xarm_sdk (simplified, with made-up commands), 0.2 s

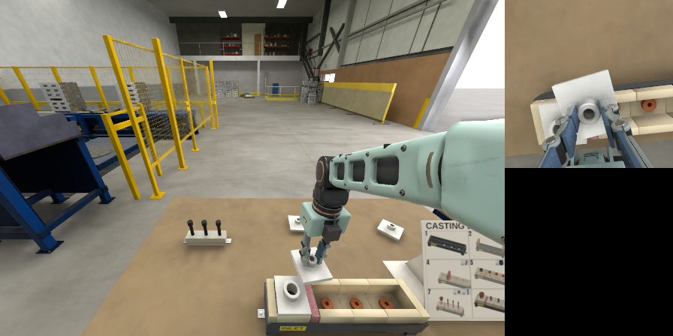R 322 -36 203, 1 1 -100, 14 -99 -1, 31. Base. Camera 11 135 653, 89 0 -46, 0 -100 0
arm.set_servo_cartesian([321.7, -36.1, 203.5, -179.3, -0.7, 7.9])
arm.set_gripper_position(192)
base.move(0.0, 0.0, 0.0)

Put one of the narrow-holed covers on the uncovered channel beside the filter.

arm.set_servo_cartesian([289.7, -72.1, 191.5, -179.7, -0.2, 0.9])
arm.set_gripper_position(119)
base.move(0.0, 0.1, 0.0)
